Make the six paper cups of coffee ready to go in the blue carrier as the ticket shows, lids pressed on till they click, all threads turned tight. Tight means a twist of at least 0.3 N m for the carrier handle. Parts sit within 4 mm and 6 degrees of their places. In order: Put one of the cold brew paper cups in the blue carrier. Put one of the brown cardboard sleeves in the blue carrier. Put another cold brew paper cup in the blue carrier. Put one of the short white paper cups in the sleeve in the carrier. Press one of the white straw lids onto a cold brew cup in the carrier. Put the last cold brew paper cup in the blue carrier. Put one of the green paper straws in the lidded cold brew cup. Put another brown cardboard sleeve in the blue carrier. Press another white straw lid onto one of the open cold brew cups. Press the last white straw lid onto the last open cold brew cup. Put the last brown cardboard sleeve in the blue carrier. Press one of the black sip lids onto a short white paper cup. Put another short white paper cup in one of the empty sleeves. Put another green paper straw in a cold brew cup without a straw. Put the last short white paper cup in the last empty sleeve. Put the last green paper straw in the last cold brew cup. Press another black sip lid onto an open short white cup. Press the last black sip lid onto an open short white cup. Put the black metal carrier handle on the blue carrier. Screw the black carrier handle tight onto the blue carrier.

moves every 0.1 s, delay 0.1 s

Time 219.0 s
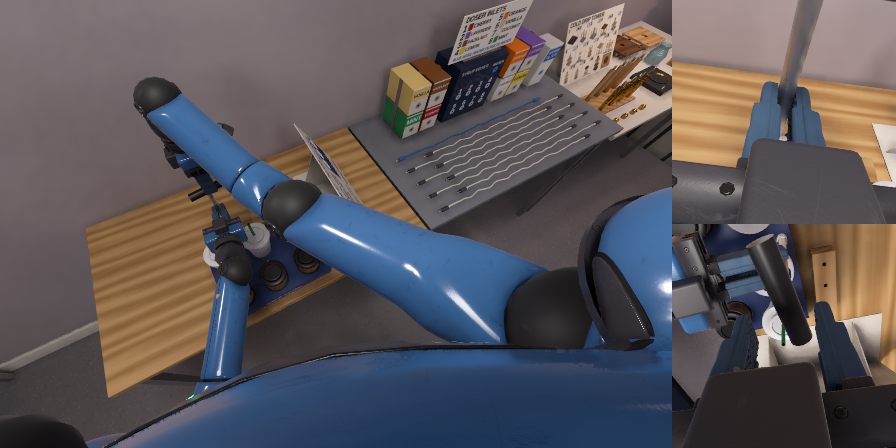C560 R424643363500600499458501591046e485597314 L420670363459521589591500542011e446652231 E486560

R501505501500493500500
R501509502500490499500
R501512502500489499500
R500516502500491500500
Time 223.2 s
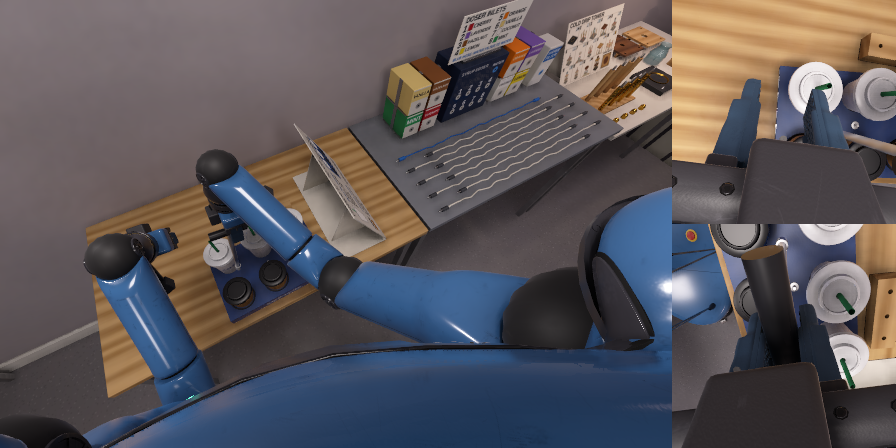C560 R439666340489599494452500588025e506632296 L398656330478584550591499541036e442652242 E486560

R520519514503505493500 L495497497496499499500
R511512507502503496500
R504505502
hold
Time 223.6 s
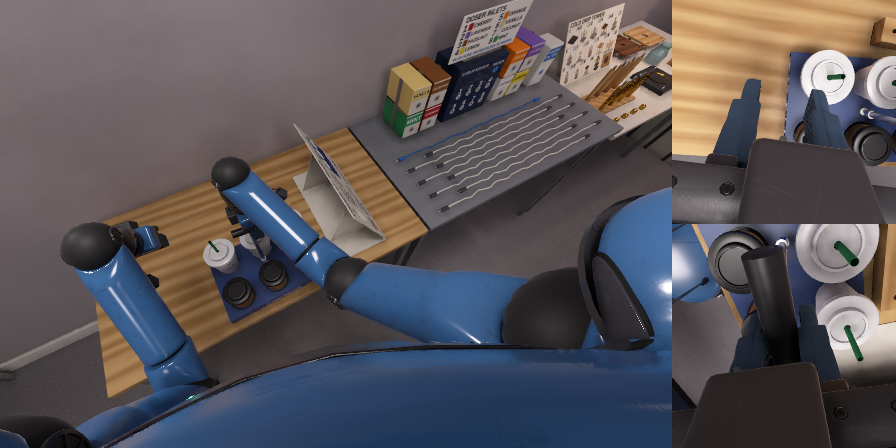C560 R448675346500600499460501592025e508634296 L395655328480588544591500541036e439651247 E486560

hold
L500500500
R499500500
R499503501
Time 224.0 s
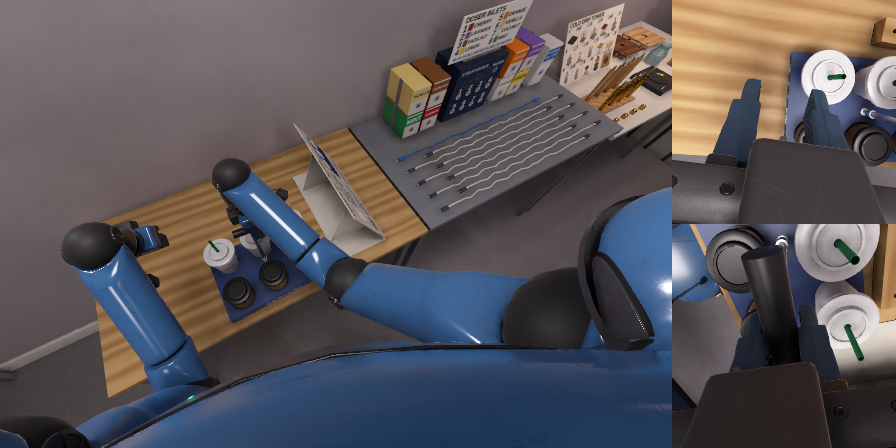C560 R449675347500600500460500592025e508634297 L395655328480588544591500541036e439651247 E486560

R500505501
R500507500
R500509499
R500509499
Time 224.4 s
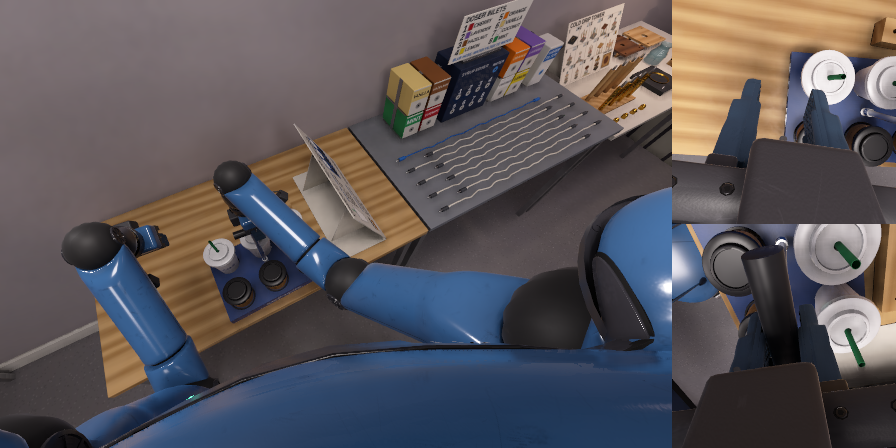C560 R448678347500600499460500592025e508634297 L395655328480588544591500541036e439651247 E486560

R500507500
R500507500
R501508500500504500500
R501509499500511500500
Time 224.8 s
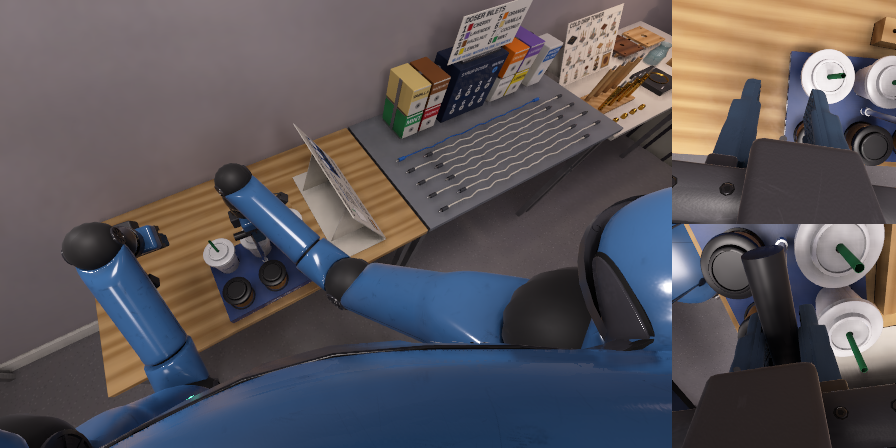C560 R448680348500600500460500592025e508634297 L395655328480588544591500541036e438651248 E486560

R501509498499516500500
R501509497499517500500
R501509497499517500500
R501509497499518500500
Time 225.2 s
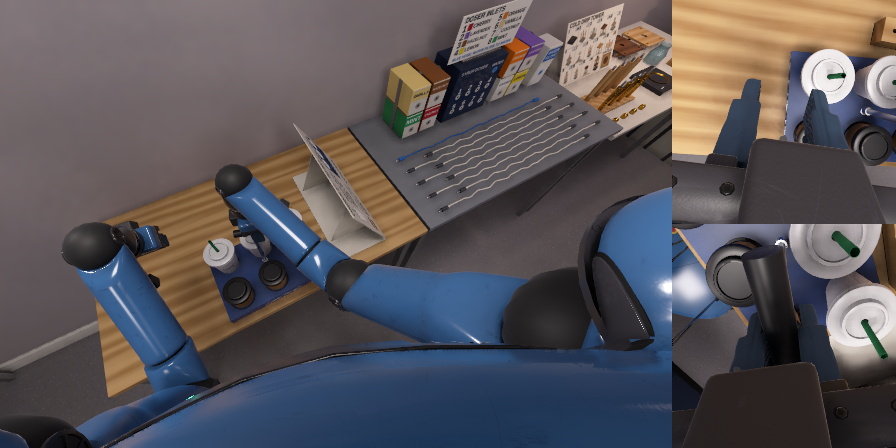C560 R448679347499600500482500598025e508634297 L395655328480588544591500541036e438651247 E486560

R501509497499514500500
R501509498499507500500
hold
hold
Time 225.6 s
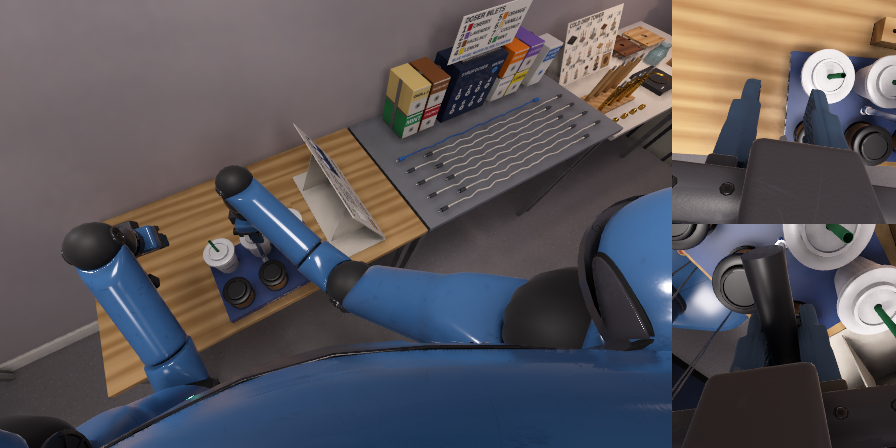C560 R448679346499600500498500600025e509635296 L395655328480588544591500541036e438651248 E486560

R501497499
R501488499499499499500
R500486501500495499500
R500492501500490500500
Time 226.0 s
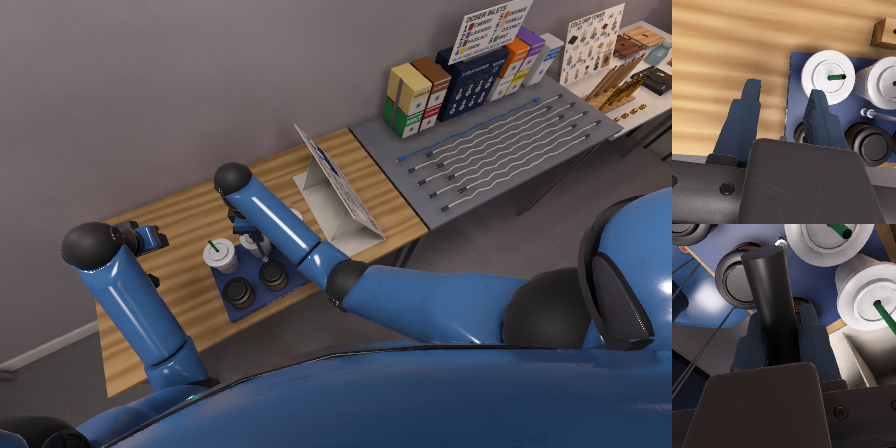C560 R449676346500600499497501600025e509635295 L395655328480588544591500541036e439651247 E486560

R501497501500487500500
R501498501500485500500
R500498501500484500500
R499498501500484500500
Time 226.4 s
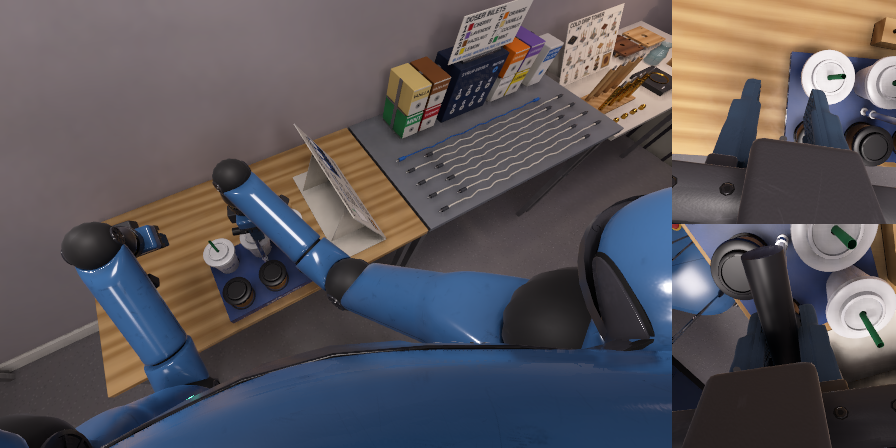C560 R449675346500600499476501597025e508634297 L395655328480588544591500541036e438651247 E486560

R499498501500488500500
R499498501500492500500
R500498500500496500500
R500499499
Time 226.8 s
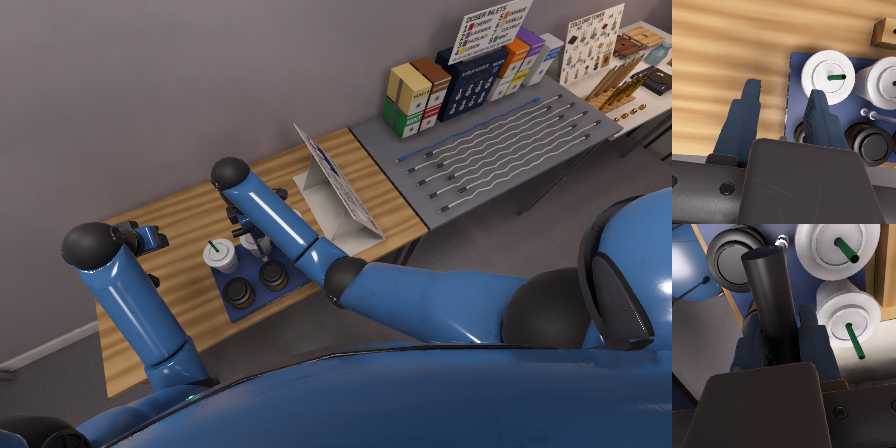C560 R449675347501600499460501592025e508633297 L395655328480588544591500541036e439651247 E486560

hold
hold
R501503502500499500500
R502506503499499500500
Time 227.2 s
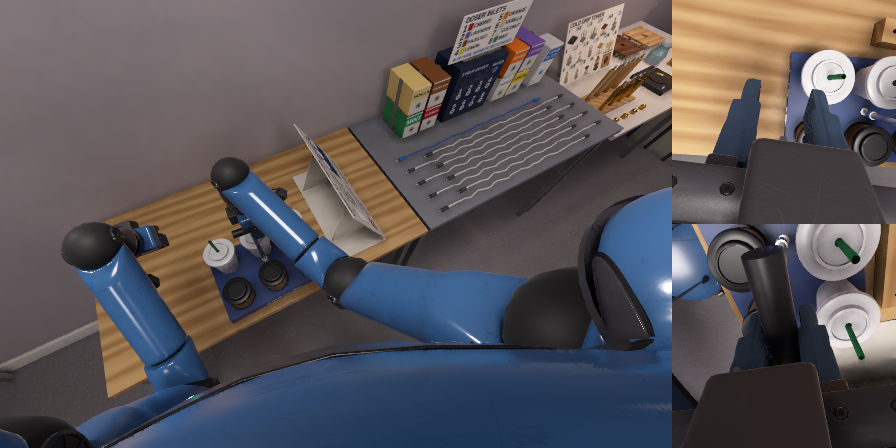C560 R448675347501600499460501592025e508633297 L395655328480588544591500541036e439651247 E486560

R501508503
R501509502
R501509500
R501508499
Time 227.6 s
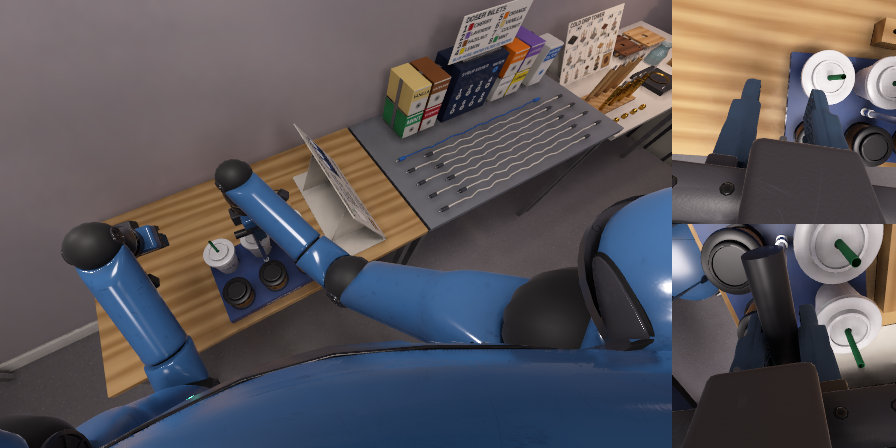C560 R449679348501600498459502591025e508633297 L395655328480588544591500541036e439651247 E486560

R500506500
R500505500500501500500
R500503499500507500500
R501503500500515500500
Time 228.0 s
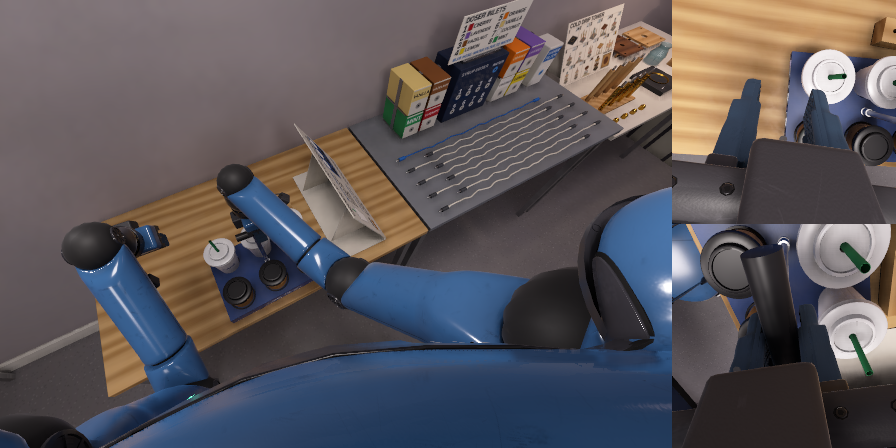C560 R449681348501600498461502592025e508634298 L395655328480588544591500541036e439651248 E486560

R502503500500518500500
R502503499500518500500
R502503499500518500500
R502503499500517500500
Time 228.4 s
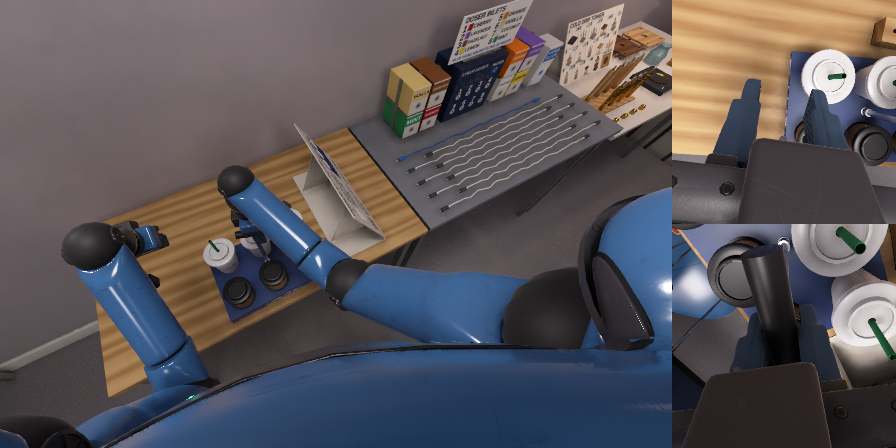C560 R449681346500600498485502599025e509634297 L395655328480588544591500541036e439651247 E486560

R502502500500511500500
hold
hold
R500500501500500500500
hold
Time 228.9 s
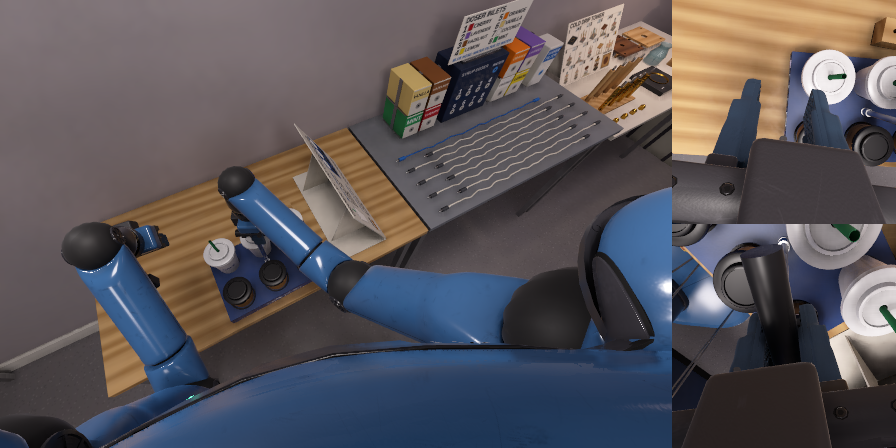C560 R449681346500600498497502600025e510635296 L395655328480588544591500541036e439651247 E486560

hold
hold
R500500500
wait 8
R500500500500500500540
R500500500500500500540
R500500500500500500540
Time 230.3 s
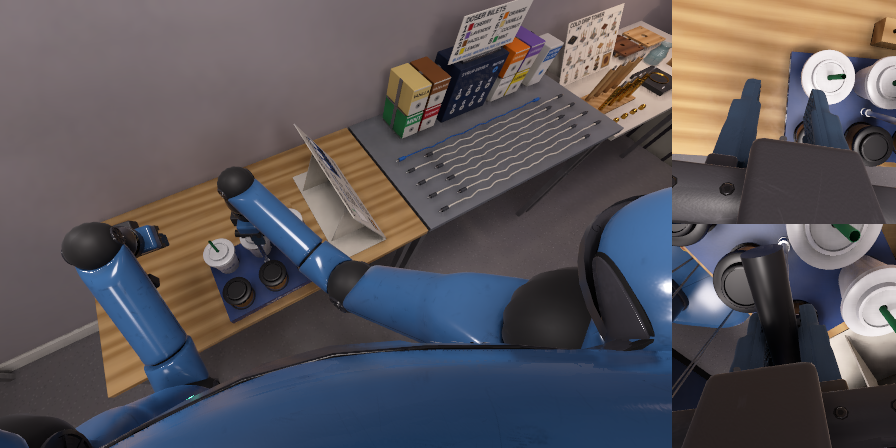C560 R449681346500600498497502600025e509635296 L395655328480588544591500541036e439651247 E486560

R500500500500500500540
R500500500500500500540
R500500500500500500540
R500499500500500500537
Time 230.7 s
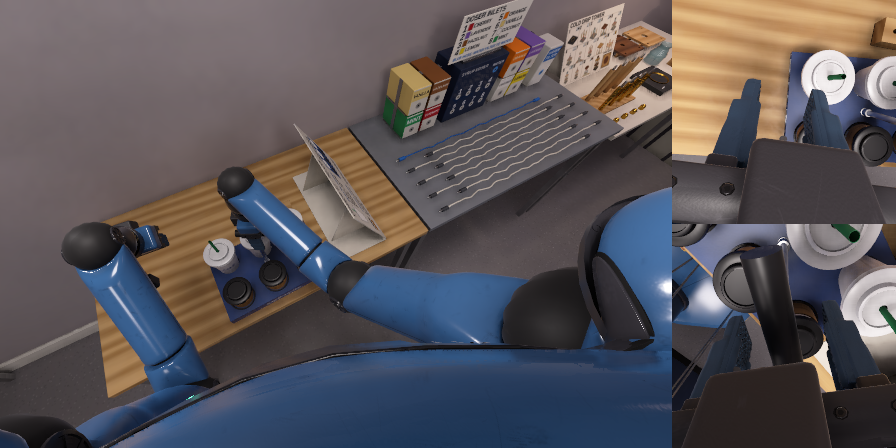C560 R449681345500600498497502600064e509635296 L395655328480588544591500541036e439651247 E486560

hold
hold
hold
R496500503
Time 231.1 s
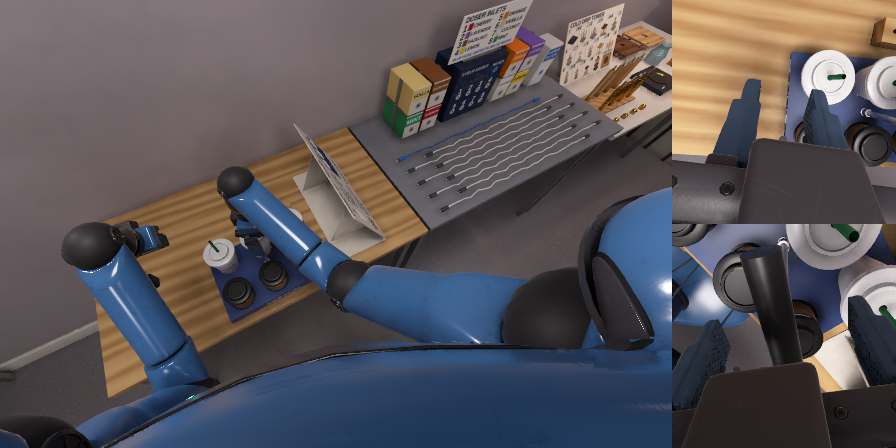C560 R449681346500600498497502600094e509635296 L395655328480588544591500541036e439651247 E486560

R487499511501501500500
R479497516
R476495517501500500500
R478495519502498500500
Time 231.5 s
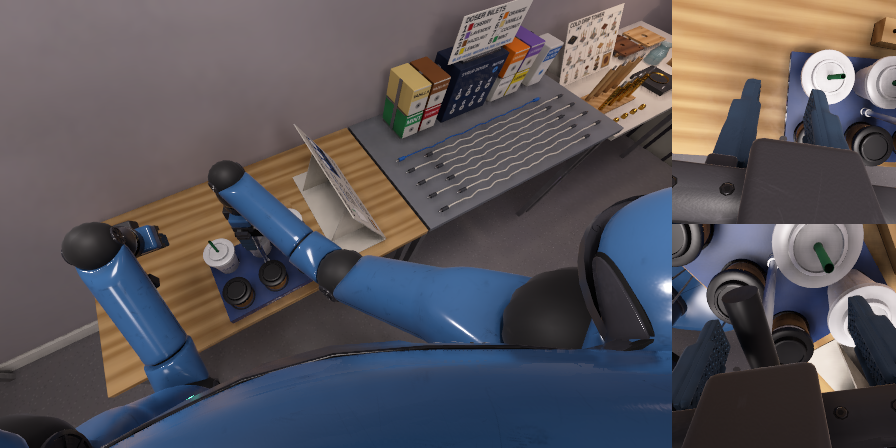C560 R443680351500600499498501600094e504630299 L395655328480588544591500541036e438651247 E486560

R482497523501495500500
R490498526500492500500
R500498529501492501500
R510499525501492501500
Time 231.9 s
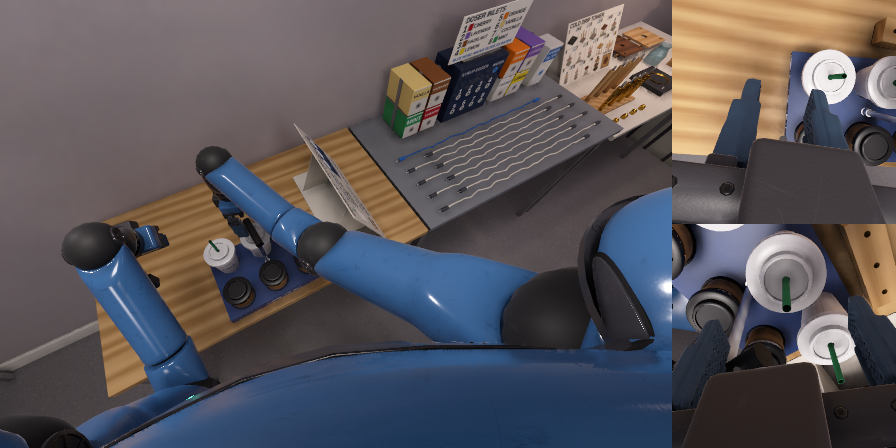C560 R436679361501600500489500599094e497618308 L395655328480588544591500541036e439651247 E486560

R519501518500491500500
R524501508500491500500
R525500496500491500500
R522501485500491500500
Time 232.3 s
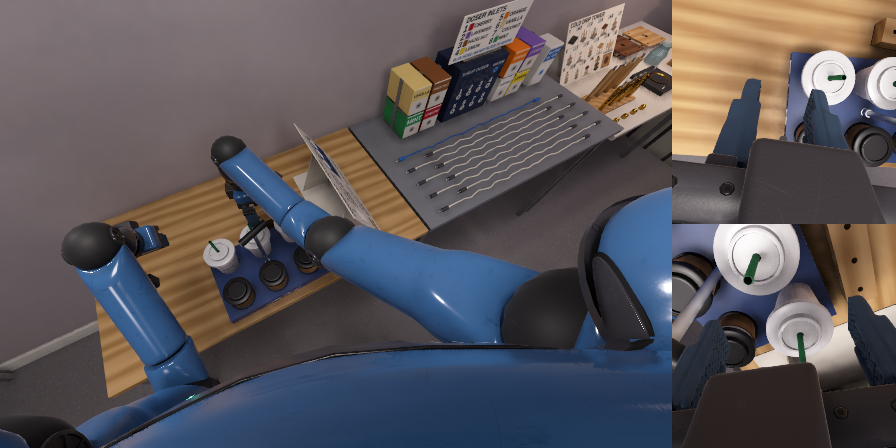C560 R444679366500600500477500597094e500618310 L395655328480588544591500541036e439651247 E486560

R515501476500491500500
R505501471500491500500
R494501469500491499500
R484501471500491499500
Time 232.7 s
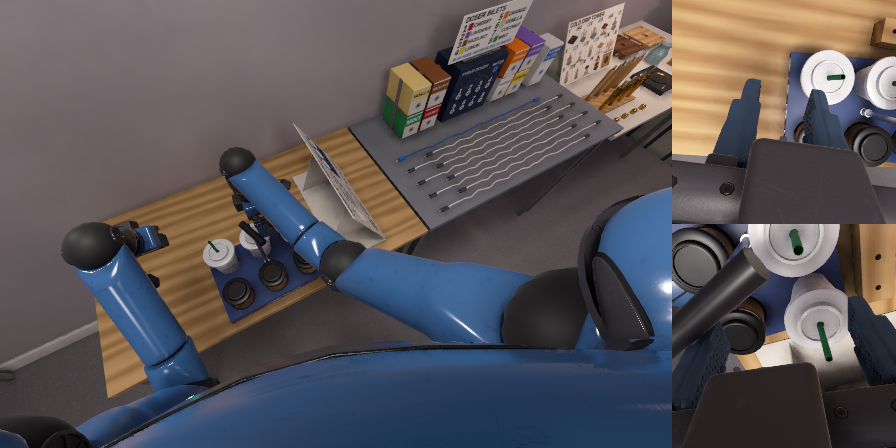C560 R448679357500600500464500593094e506629303 L395655328480588544591500541036e438651247 E486560

R475501477500491500500
R470500487500491500500
R468499499500491500500
R471499510500492500500
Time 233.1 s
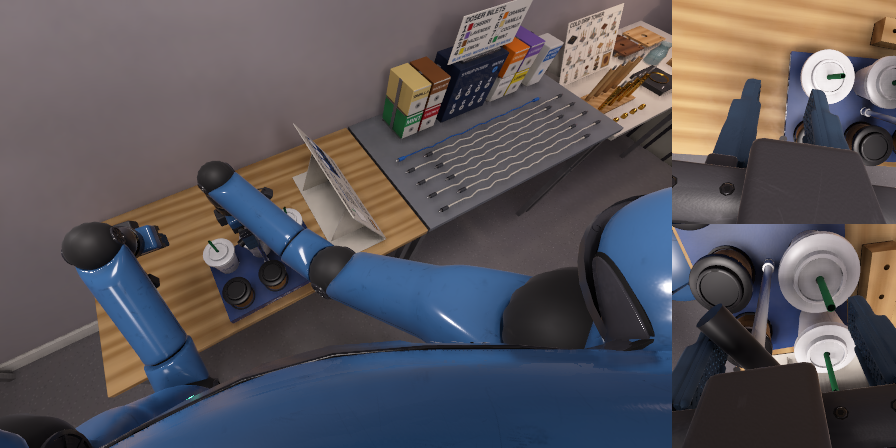C560 R437680350501600500451500587094e501627300 L395655328480588544591500541036e438651247 E486560

R478500519500492501500
R487500526500492501500
R499499527500492500500
R509499523500491500500
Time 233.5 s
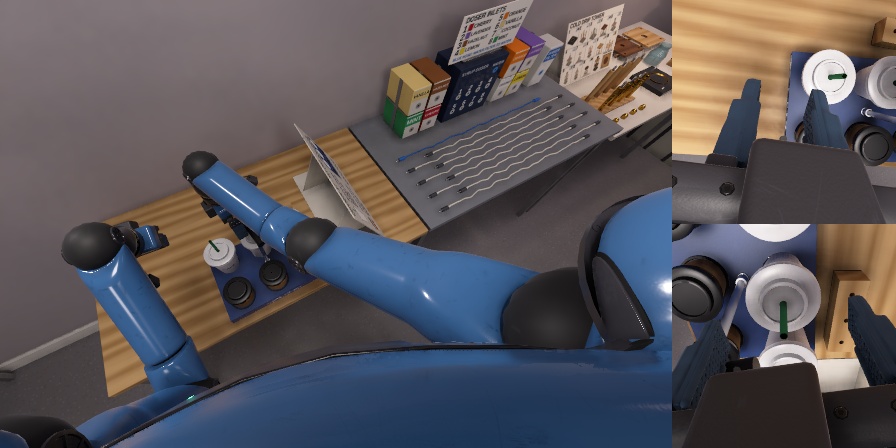C560 R430680358501600500441500581094e492614307 L395655328480588544591500541036e439651247 E486560

R518499517500491501500
R524500508500491500500
R527501496500491500500
R524500485500491500500
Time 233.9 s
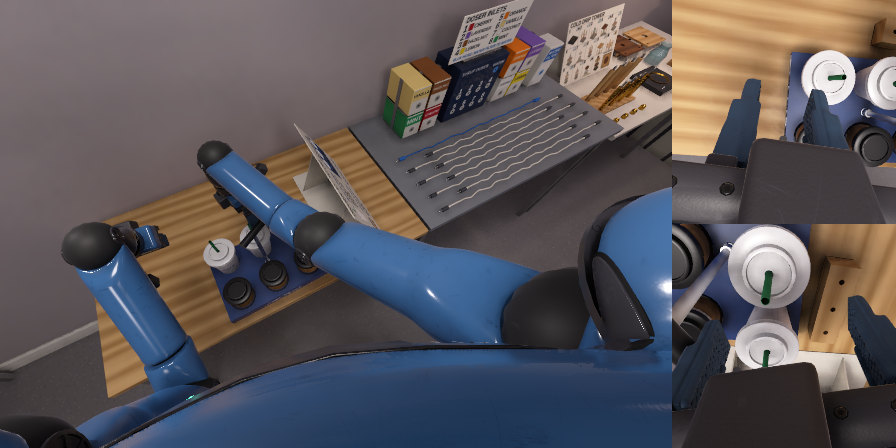C560 R437679363500600500430500572094e495614310 L395655328480588544591500541036e439651247 E486560

R517500476500492500500
R508501470500492500500
R498501467500491500500
R487501468500491499500
